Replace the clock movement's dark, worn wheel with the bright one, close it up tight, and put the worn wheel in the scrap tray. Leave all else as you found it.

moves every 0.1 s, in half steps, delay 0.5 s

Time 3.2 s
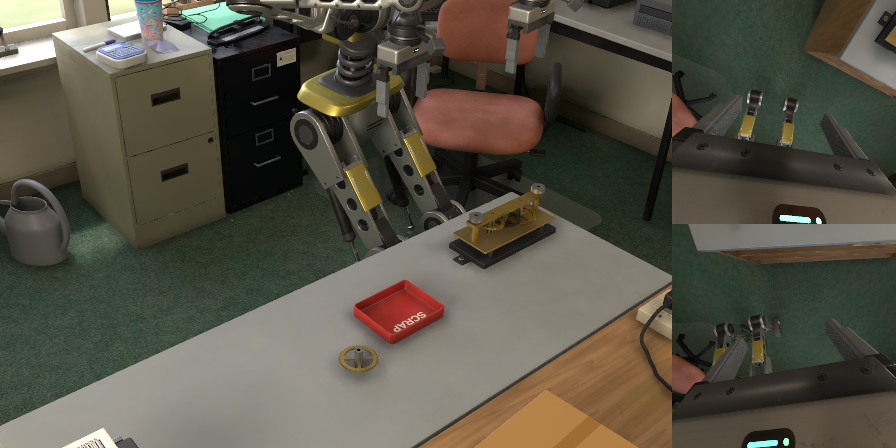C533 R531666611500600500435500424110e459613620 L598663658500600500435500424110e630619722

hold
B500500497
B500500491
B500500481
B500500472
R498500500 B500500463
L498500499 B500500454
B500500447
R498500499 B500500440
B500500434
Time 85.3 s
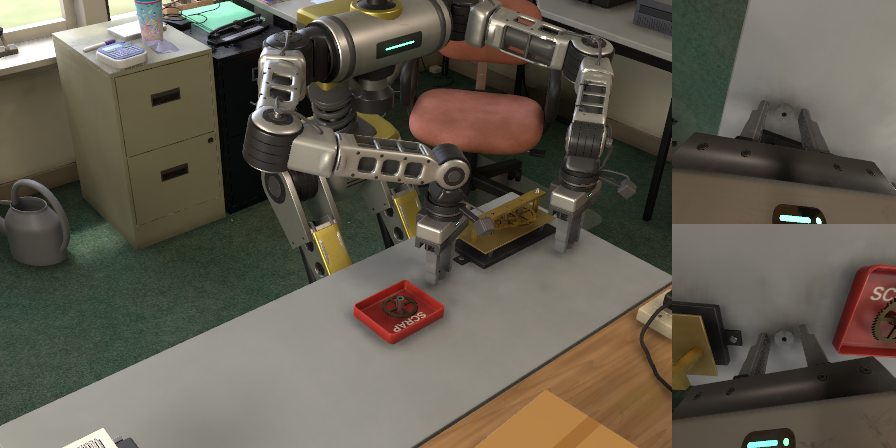C533 R545716541500600500445500416042e475646533 L607716566500600500437500423043e624652636

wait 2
R502480501 L498480500
R508460506 L497460505500498500500
R520444520 L491442515500496500500
R532436535 L482436525500496500500
R540430543 L473430538500494500500e516464523
R545428546e527480499 L465428548500492502500e518460528
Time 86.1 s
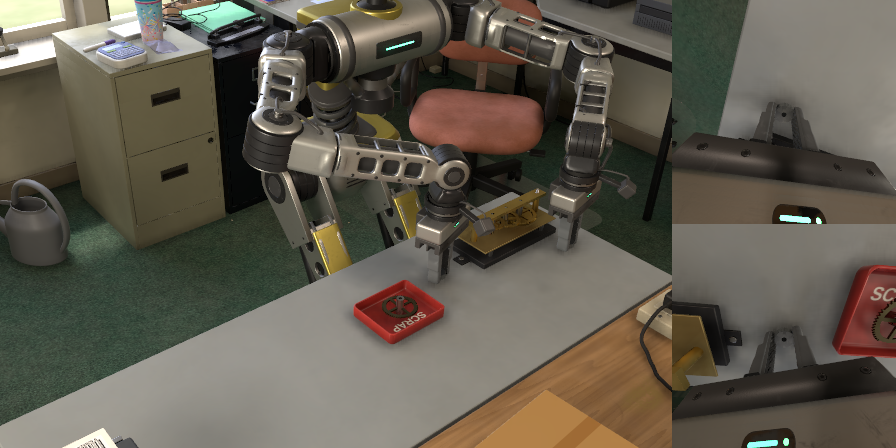C533 R545716541500600500445500416025e475645533 L607716566500600500437500423023e625651636

R544432544e550466508 L462430553500492502500
R542440543e551456512 L464436551502494500500
R534454535 L471454540502494500500
R522476523 L478476528500492502500
R513508511 L489510515500492502500
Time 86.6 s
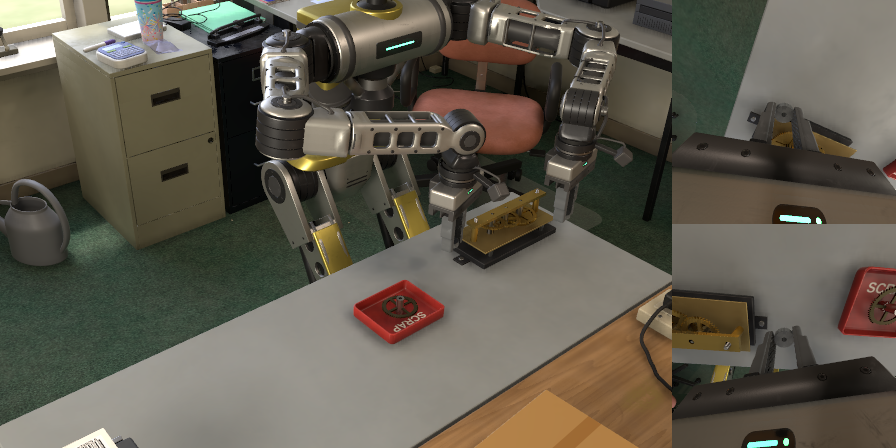C533 R553699548500600500445500416025e484639534 L603699573500600500440500420023e629643641

R505532505 L497534505
R500538502 L498540500502496500500
R500530500 L498530500
L500516500
R500504500
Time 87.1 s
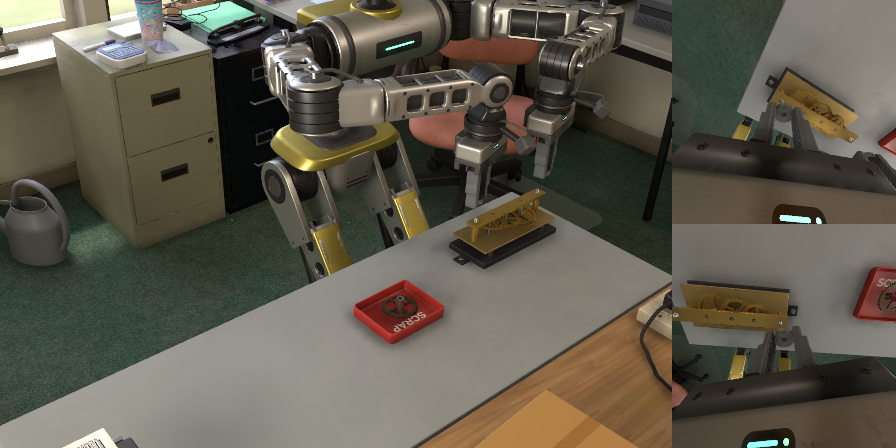C533 R562687557500600500445500416025e493633536 L595687584500600500446500416023e631639646

hold
hold
R500504500 L500504500498500500500
R500510500 L500508500
R500512500 L500510500
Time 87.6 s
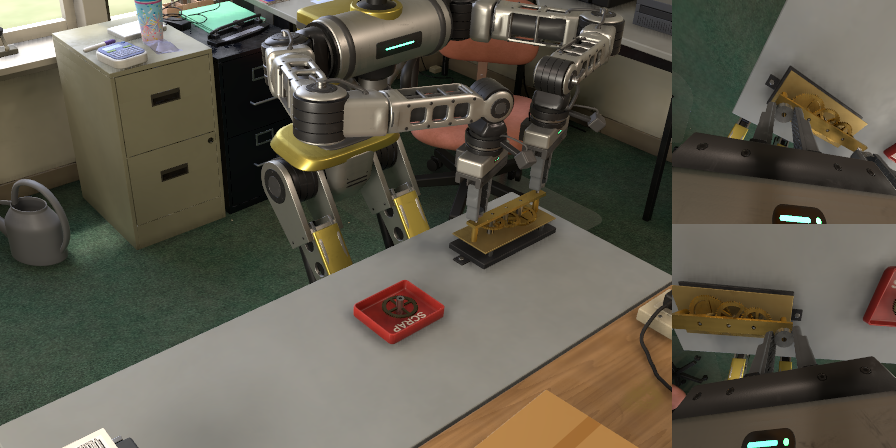C533 R562694558500600500445500416025e494636536 L595695584500600501448501415023e631642646

R500510500500508498500 L500510498500508500500
R500506498500544500500 L500506498500544500500e500496498
R500504498500584500500 L500502500500584500500
R498504499500602500500 L500502500500602500500
R498504499500606500500 L500502500500606500500
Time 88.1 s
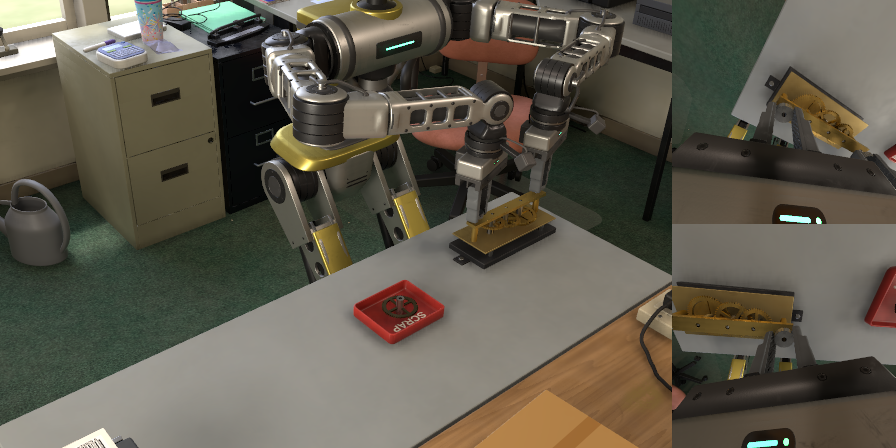C533 R562696558500600500445500416025e494637536 L595696584500600500448500415023e631643647

R498504499500606500500 L500502500500606500500
R498504499500606500500e498490500 L500502500500606500500e501498498
R498504499500608500500 L500502500500606500500
R498504499500608500500 L500502500500606498500
R498504500500606500500 L500502500500606498500
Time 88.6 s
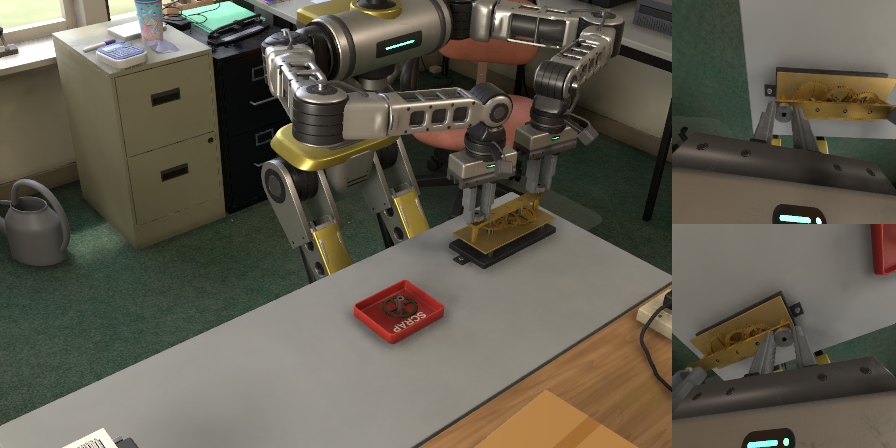C533 R562696558500600500404500474025e494637536 L595696584500600500404500471023e631643647

R498504500500606500500 L500502498500606500500e500496498
R500504500500606500500 L500502498500606500500
R500502500500606500500 L500502498500606498500
R500502500500606500500 L500502498500606498500
R500504500500606500500e498490500 L500502498500606500500e500498498
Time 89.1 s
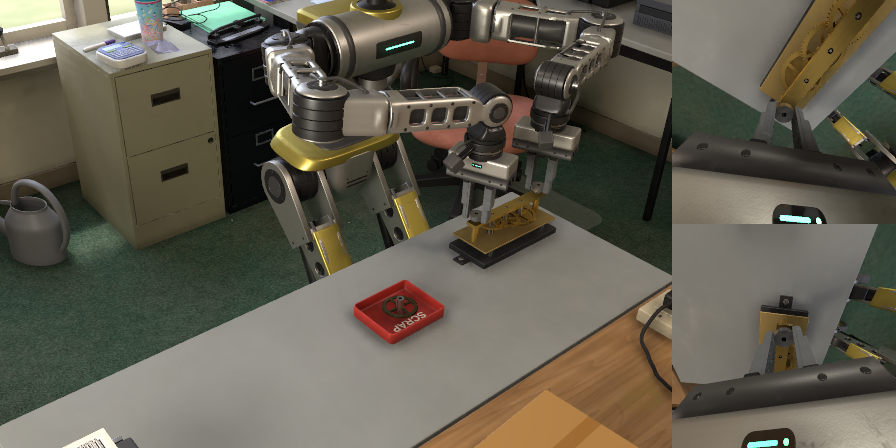C533 R562696558500600500426500567025e494635536 L595697584500600500424500565023e631644647

R500502500500606500500 L500502498500606500500
R500502500500606500500 L500502498500606500500
R500502500500606500500 L500502498500606500500
R500502500500606500500 L500502498500606500500e500496498
R500502498500606500500 L500502498500606500500
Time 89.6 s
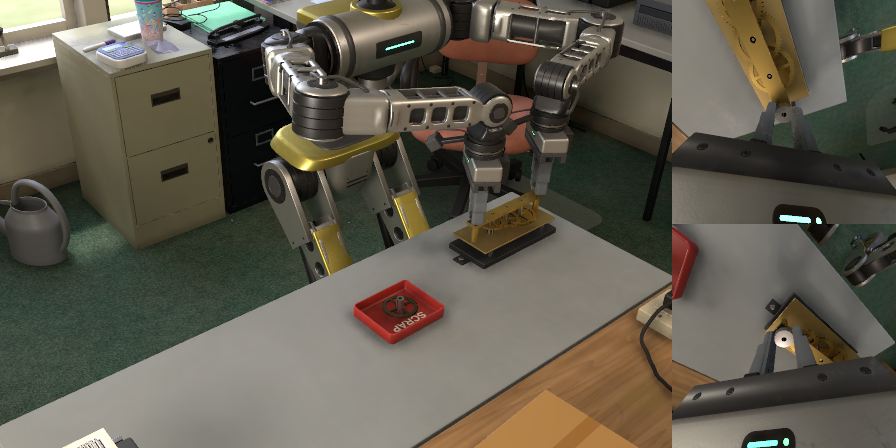C533 R562697558500600500527500596025e494634536 L595697584500600500523500597023e631643646

R500502498500606500500 L500502498500606500500
R500502498500606500500e500490502 L500502498500606500500
R500502498500598500500 L500502498500598500500
R500502498500562500500 L500502498500562500500
hold
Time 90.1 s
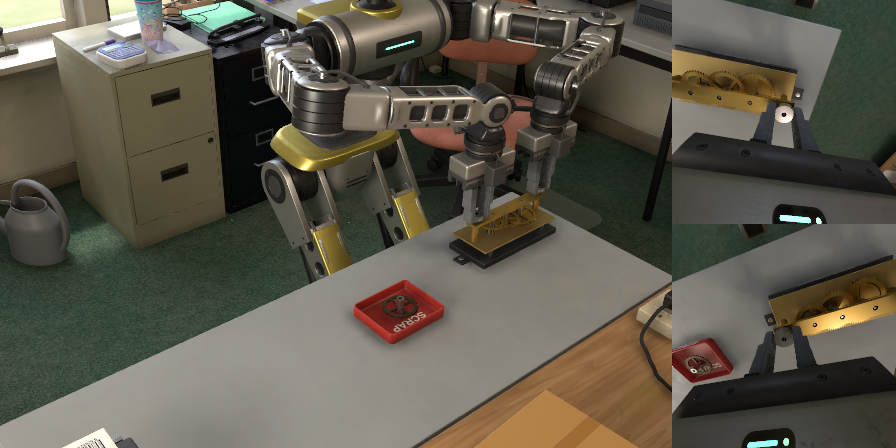C533 R562697558500600500592500539025e494632536 L595697584500600500591500542023e631643646

hold
hold
R500502498500454500510 L500502498500454500510e502492500
R500502498500408500508 L500502498500408500500
R500502498500390500500 L500500500500390500500
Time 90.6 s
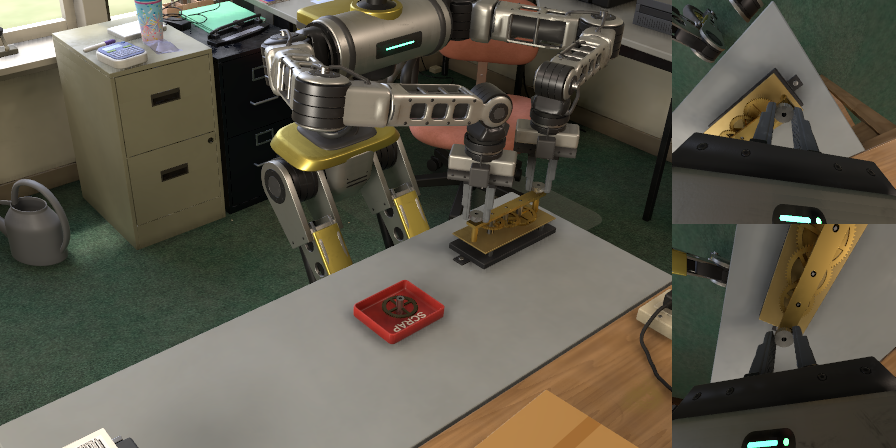C533 R562697558500600500596500473025e494631536 L595697584500600500597500476023e631644646

R500500500500390500500 L500500500500388500500
R500498502500390500500 L500500500500390498500
R500500500500390500500 L500500500500390500500e502494500
R500500500500390500500 L500500500500390500500
R500500500500390500500e500500500 L500498502500390500500
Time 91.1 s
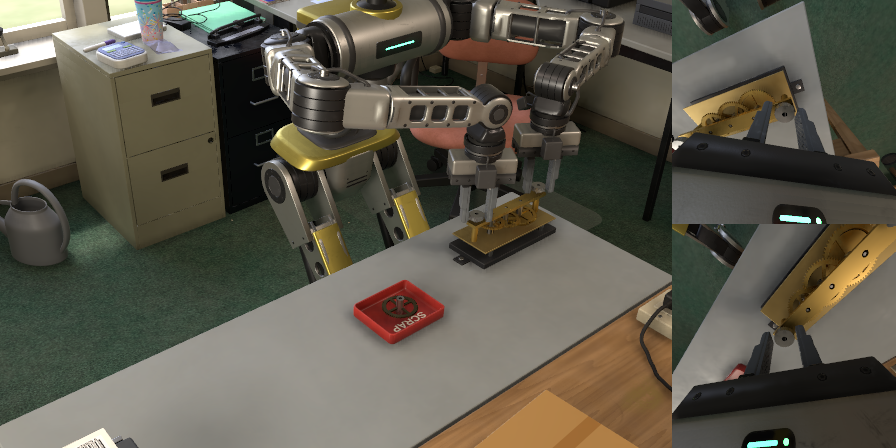C533 R562697558500600500596500527033e494632536 L595697584500600500595500530033e631643646

R500500500500390500500 L498500500500390500500
R500500500500390500500 L500500500500390500500
R500500500500390500500 L500500500500390500500
R500500500500390500500 L500500500500390500500e502496501
R500500500500390500500 L500500500500390500500
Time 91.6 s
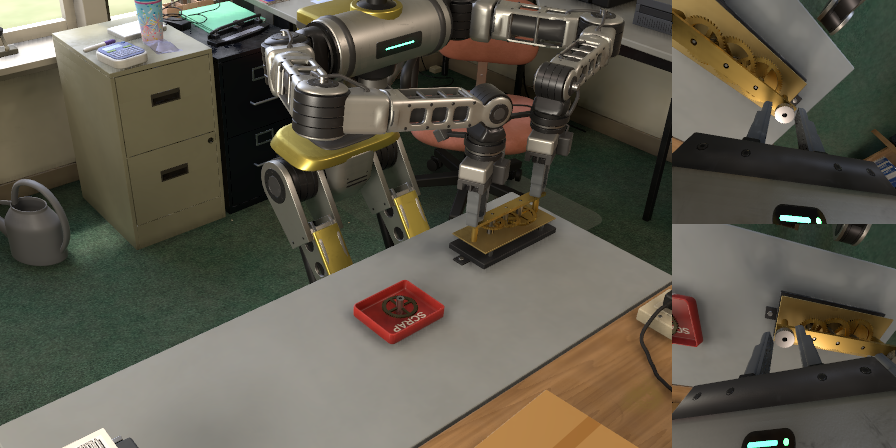C533 R562697558500600500525500597033e494634536 L595697584500600500522500598033e631643646

R500500500500388500500e500500500 L502500500500388500500
R500500500500388500500 L500500500500388500500
R500498500500390500500 L500500500500390500500
R500500500500390502500 L500500500500390500500e502498501
R502500500500390500500 L500500500500390500500
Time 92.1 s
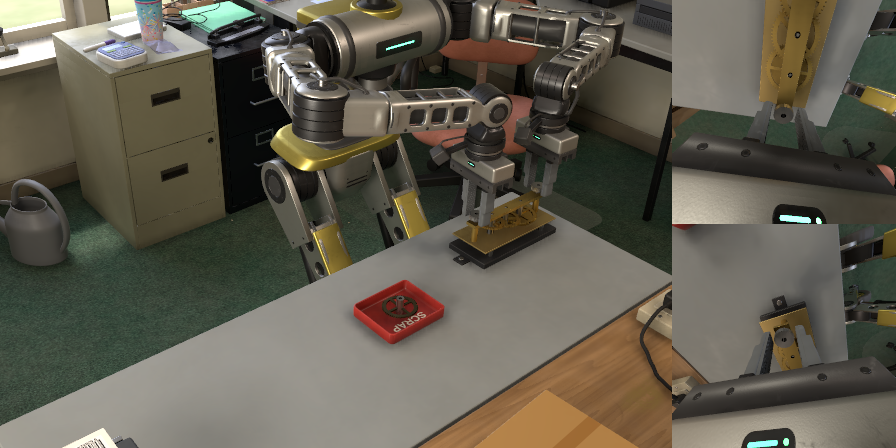C533 R562697558500600499429500571033e494636536 L595697584500600500427500568033e631643646

R500500500500390500500 L500498500500390500500
R500500500500390500500 L500498500498390500500
R500500500500390500500e500498500 L500500500498390500500e502498501
R500500500500390500500 L500502500500390500500
R500500500500390500500 L500500500500390500500
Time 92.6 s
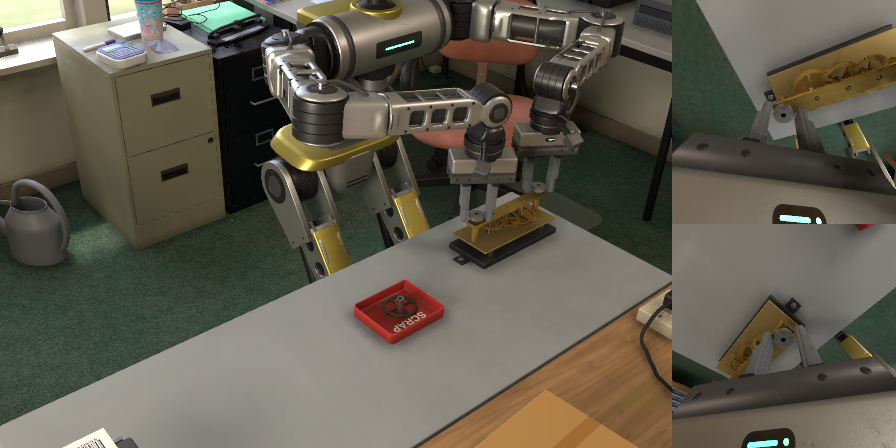C533 R562697558501600500407500464033e494637536 L595697584500600500408500461033e631643646

R500500500500406502467 L500500500500406500467e502498500
R500498500500482500500 L500500500500482500500
R500500498500564500500 L500500498500564500500
R500500498500604500500 L500500498500604500500
R500500498498612500500e502490501 L500500498500610500500e500496502
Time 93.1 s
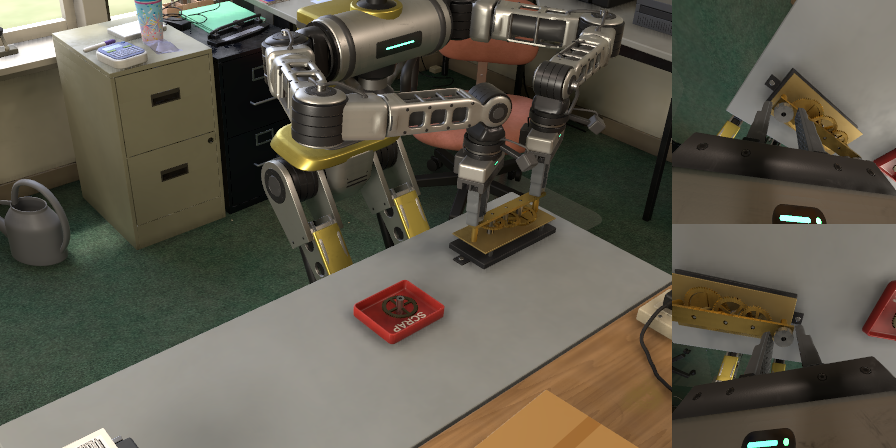C533 R562697558501600500474500404033e493637535 L595697584500600500477500403033e631643646

R500500498500610500500 L500500498500610500500
R500500498500610500500 L500500498500612500500
R500500498500610500500 L500500498500612500500
R500500498500610500500 L500500498500612500500e500496498
R500500498500610500500 L500500498500612500500
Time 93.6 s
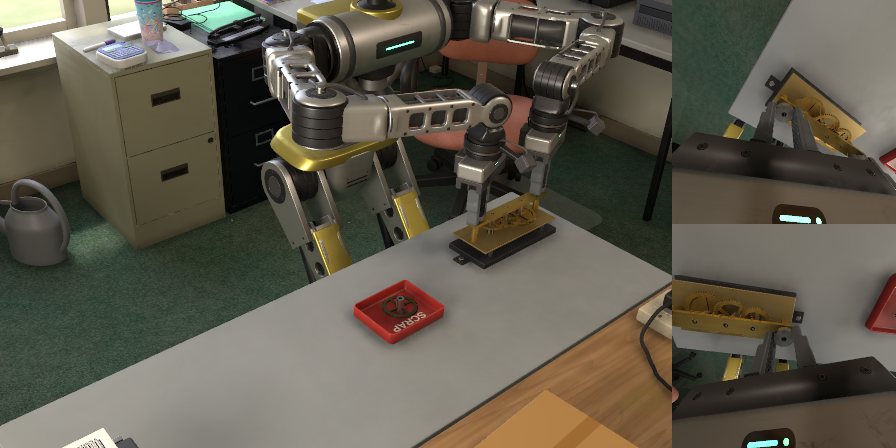C533 R562697558500600500433500426025e494637536 L595697584500600500436500423023e631643646

R500500498500610500500 L500500498500610500500
R500500498500612500500e502492501 L500500498500610500500
R500500498500612500500 L500500498500612500500
R500500498500610500500 L498500499500612498500
R500500498500610502500 L498500499500610498500e500498498
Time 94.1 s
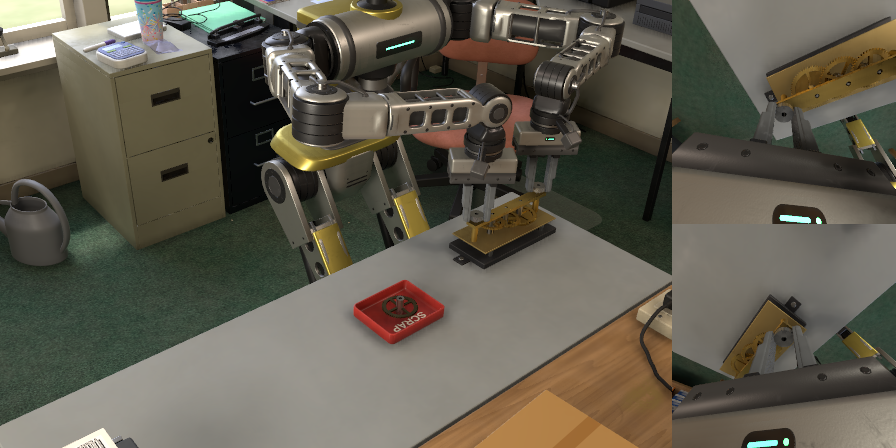C533 R562697558500600500402500520025e494636536 L595697584500600500401500517023e631643647

R500500498500610500500e500486502 L498500499500610500500
R500500498500610500500 L498500499500612500500
R500500498500610500500 L498500499500612500500
R500500498500610500500 L498500499500610500500e500496498
R500500498500610500500 L498500499500610500500
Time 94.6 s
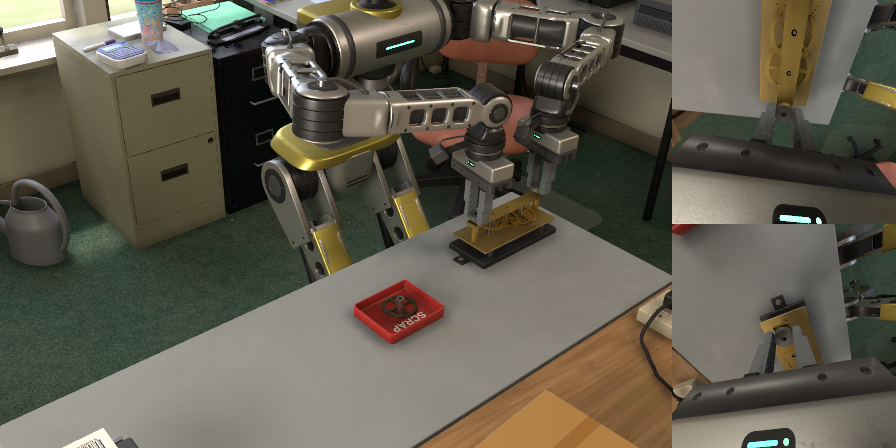C533 R562697558500600500469500595025e494635536 L595697584500600500465500594023e631643647

R500500498500612500500 L498500500500610500500
R500500498500612500500 L498500500500610500500
R500500498500610500500 L498500500500612500500e500496498
R500500498500610500500 L498500500500612500500
R500500498500602500500e500488502 L498500500500602500500
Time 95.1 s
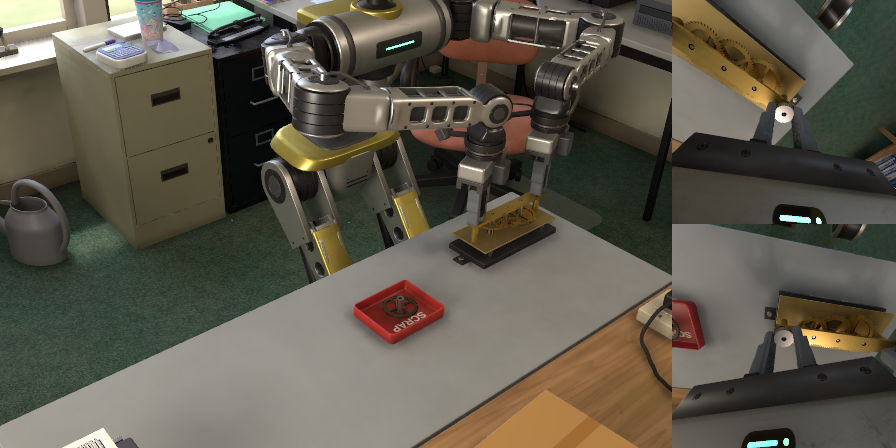C533 R562697558500600500566500575025e494633536 L595697584500600500563500577023e631643646

R500500498500564500500 L500500500500564500500
R500500498500524500500
hold
hold
R500500500500452500510 L500500500500454500510
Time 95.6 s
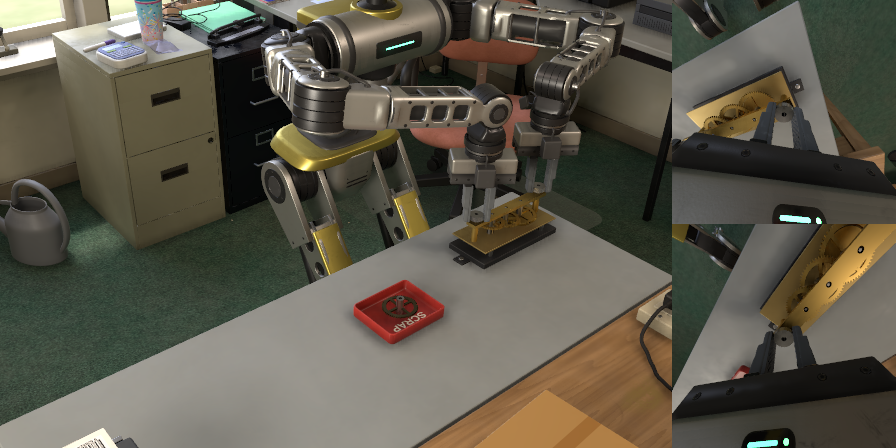C533 R562697558500600500599500483025e494631536 L595697584500600500599500486023e631643646

R500500498500406500508 L500500500500408500500
R500500500500390500500 L500500500500392500500e502496501
R500500502500390500500 L500500500500390500500
R500500502500390500500 L500500500500390500500
R500500500500390500500 L500500500500390500500
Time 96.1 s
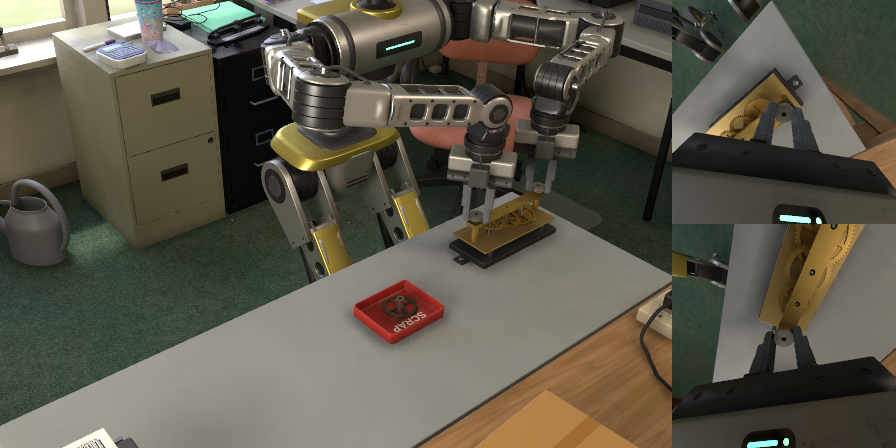C533 R562697558500600500600500496035e494631536 L595697584500600500600500500033e631643646

R500500498500390500500e500500500 L500500500500390500500e500496500
R500500500500390500500 L500500500500388500500
R500500500500388500500 L500500500500388500500
R500500500500388500500 L500500500500390500500
R500500500500390500500 L500500500500390500500e500496498
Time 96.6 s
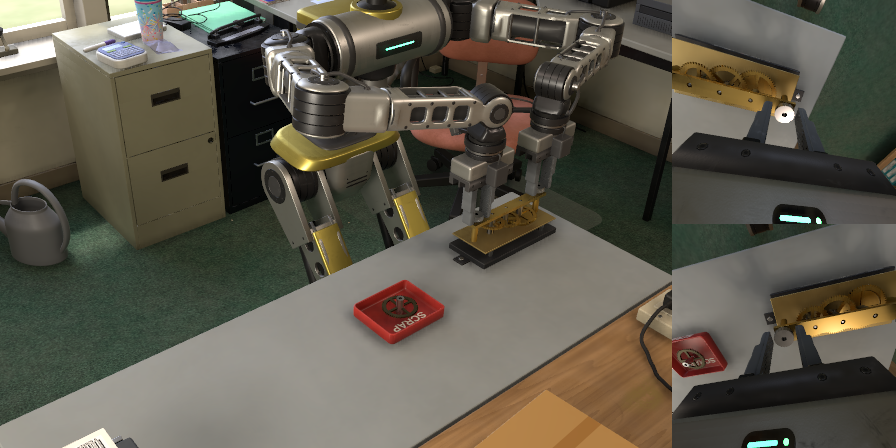C533 R562697558500600500562500578033e494634536 L595697584500600500560500580033e631644646

R500500500500390500500 L500500500500390500500
R500500500500390500500 L500500500500390500500
R500500500500390500500 L500500500500390500500
R500500500500390500500e500500500 L500500500500390500500e500496500
R500500500500390500500 L500500500500390500500
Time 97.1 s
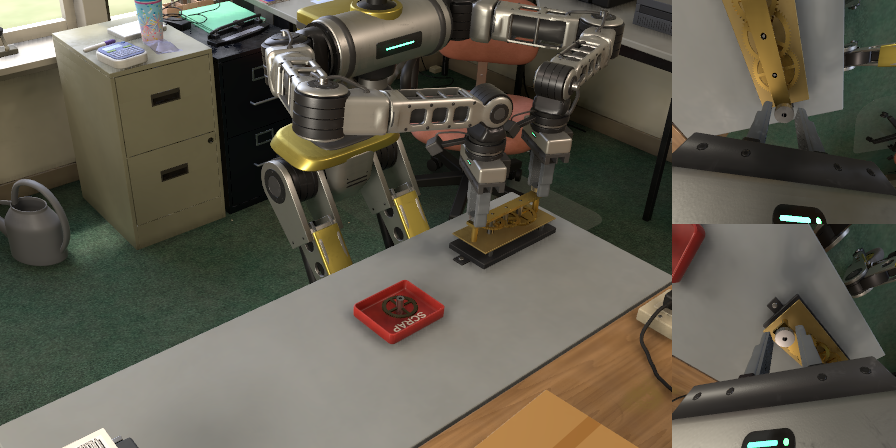C533 R562697558500600500463500593033e494635536 L595697584500600500460500592033e631643646

R500500500500390500500 L500500500500390500500
R500500500500390500500 L500500500500390502500
R500500500500390500500 L500500500498390500500e502496501
R500500500500390502500 L500500500500390500500
R498500500500390502500 L500500500500390500500
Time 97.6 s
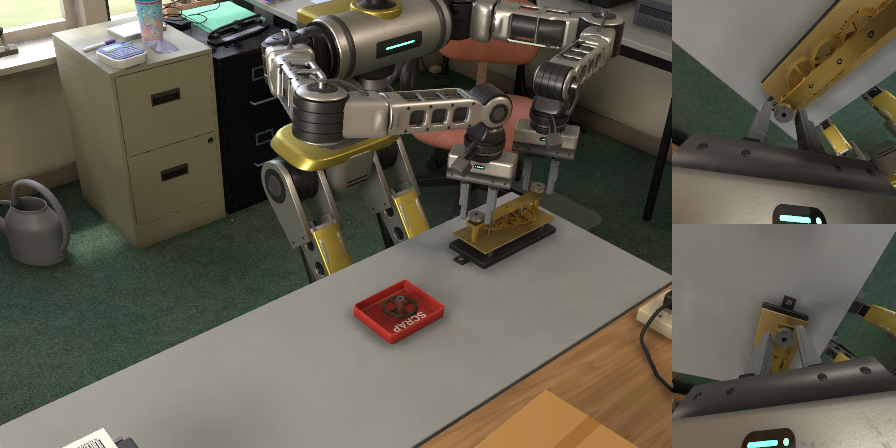C533 R562697558500600500400500505033e494636536 L595697584500600500400500502033e631643646

R500500500500390500500e500500500 L500500500500390500500
R500500500500390500500 L500500500500390500500
R500500500500404500467 L500500500498404500467e500496498
R500500500500482500500 L500500500498482500500
R500500498500566500500 L500500498500566500500
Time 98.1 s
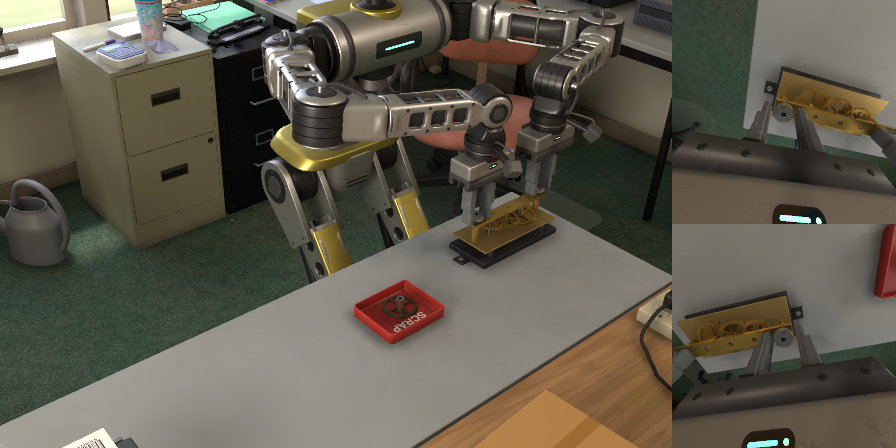C533 R562697558500600500437500423033e494638536 L595697584500600500440500420033e631643646

R500500498500604500500e502492501 L500500498500604500500
R500500498500610500500 L500500498500610500500
R500500498500610500500 L500500498500610500500
R500500498500610500500 L500500498500610500500e502494500
R500500498498610500500 L500500498500610500500
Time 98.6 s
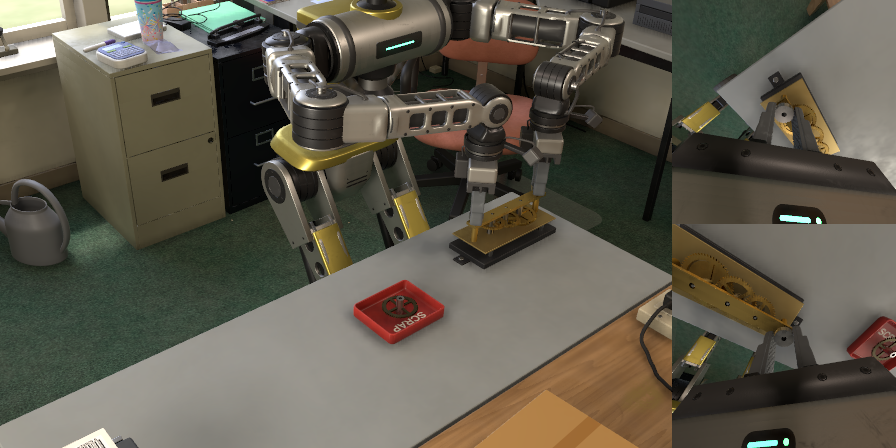C533 R562697558500600500469500405025e494638535 L595697584500600500472500404023e631643646

R500500498498610500500 L500500498500610500500
R500500498500610500500 L500500498500610500500
R500500498500612500500e502492501 L500500498500610500500
R500500498500612500500 L500500498500610500500
R500500498500610500500 L500500498500612500500e500494498
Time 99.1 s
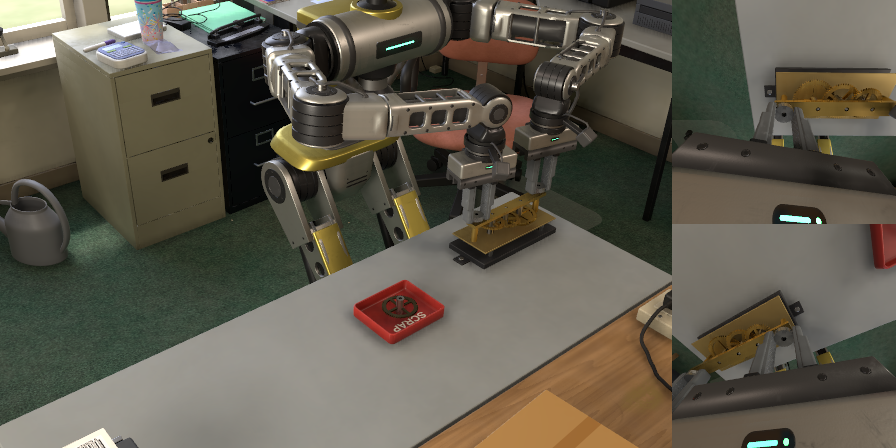C533 R562697558500600500401500489025e494637536 L595697584500600500401500486023e631643647

R500500498500610500500 L498500499500612498500
R500500498500610500500 L498500499500610498500
R498500499500610500500e500488502 L498500499500610500500
R498500499500610500500 L498500499500610500500
R498500499500610502500 L498500499500610500500e500496498
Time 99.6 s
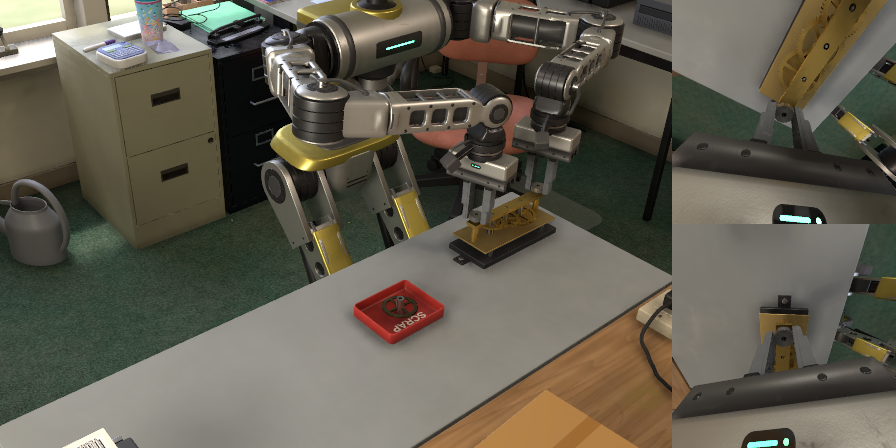C533 R562697558500600500433500574025e494636536 L595697584499600500430499572023e631643647

R498500499500610502500 L498500499500612500500
R498500499500610500500 L498500499500612500500
R498500499500612500500 L498500500500610500500
R498500500500612500500 L498500500500610500500e500496500
R498500500500610500500 L498500500500610500500
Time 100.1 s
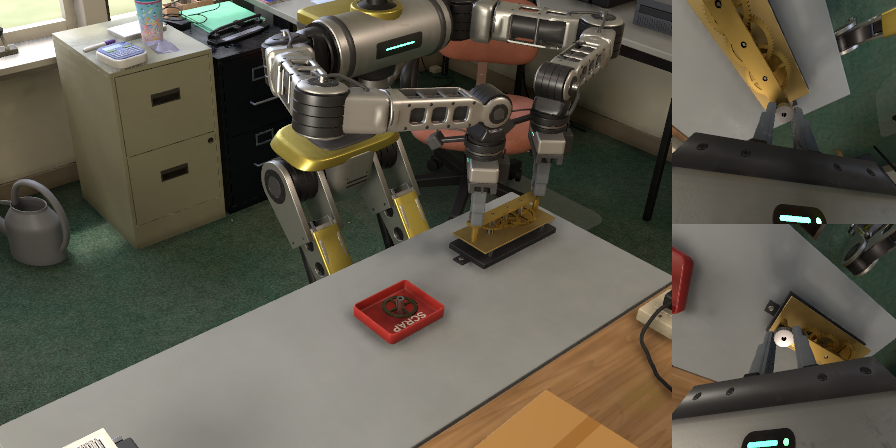C533 R562697558500600500530500595025e494634536 L595697584500600500526500596023e631643646

R500500500500610500500 L498500500500610500500
R500500500500602500500 L500500500500604500500
R500500500500564500500e500490502 L500500500500566500500
hold
hold
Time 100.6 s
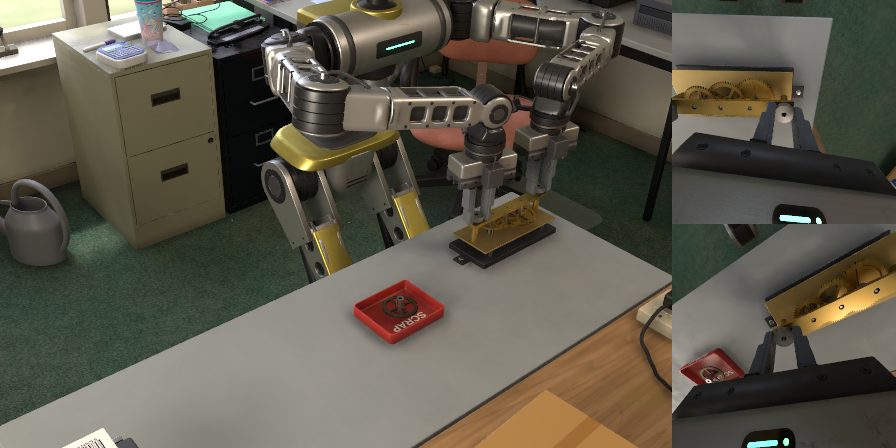C533 R562697558500600500598500522025e494632536 L595697584500600500597500526023e631643646

R500500500500500500500
R500500500500492500510 L500500500500492500510
R500500500500454500508 L500500500500454500500e500494498
R500500500500412500500 L500500500500412500500
R498500500500394500500 L500500500500394500500
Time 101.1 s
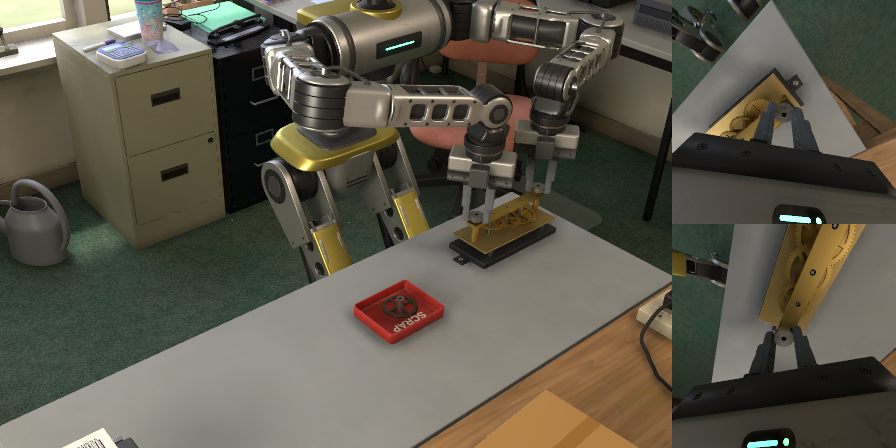C533 R562697558500600500596500473025e494631536 L595697584500600500597500476023e631644646

R500500500500390500500 L500500500500390500500e500498498
R500500500500390500500 L500500500500390500500
R500500500500390500500 L500500500500390500500
R500500500500390500500 L500500500500390500500
R500500500500390500500 L500500500500390500500e500496498
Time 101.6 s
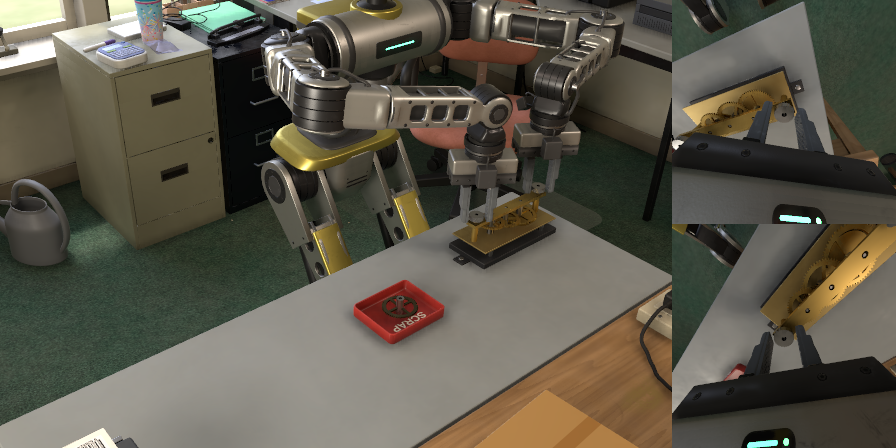C533 R562697558500600500596500527033e494632536 L595697584500600500595500530033e631644646

R500500500500390500500 L500500500500390500500
R500500500500390500500e500502500 L500500500500390500500
R500500500500390500500 L500500500500390500500
R500500500500390500500 L500500500500390500500e500496498
R500500500500390500500 L500500500500390500500
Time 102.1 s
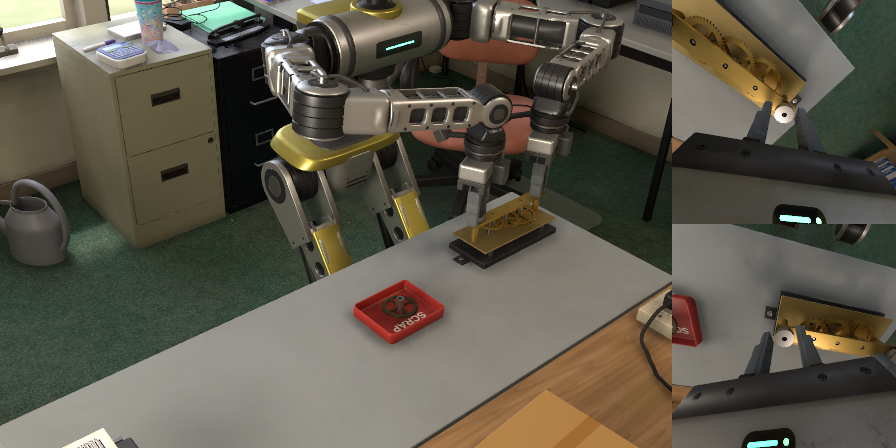C533 R562697558500600500525500597033e494634536 L595697584500600500522500598033e631643646

R500500500500390500500 L500500500500388500500
R500500500500390500500 L500500500500388500500
R500500500500388500500e500500500 L500500500500390500500e500496500
R500500500500388500500 L500500500498390500500
R500500500500390500500 L500498500498390500500
